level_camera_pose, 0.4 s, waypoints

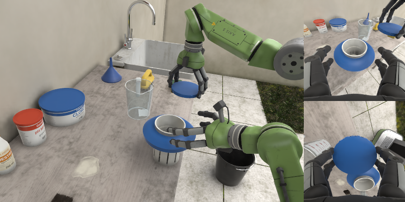R 155 417 757, 0 100 0, 82 0 -58, 97, tips 19 -55 147, 18 58 147, -18 60 147, -18 -59 147. L 133 425 530, -60 41 69, 75 0 66, 116, tips 18 66 146, 18 -66 147, -18 -66 147, -18 66 146. Camera 608, 3 54 84, 100 -6 0
R539604439500600500582500442097t500500500i500500500m500500500r500500500 L533606382440541569575500566116t500500500i500500500m500500500r500500500

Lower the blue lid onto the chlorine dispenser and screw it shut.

R539604439500600500582500442082t499545493i503436484m503433485r503567484 L540626376436516575576501565116
